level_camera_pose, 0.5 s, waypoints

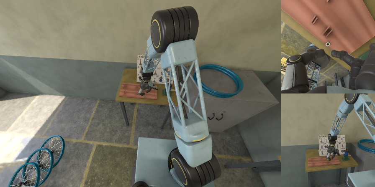R 47 799 613, 0 100 0, 83 0 56, 17, tips 0 -21 158, 30 124 157, 0 19 160, -30 125 157. Camera 867, 0 79 61, 100 0 0
R512700403500600500583500556017t500500500i500500500m500500500r500500500

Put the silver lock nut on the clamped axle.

R512705403500600500583500556017m500501500
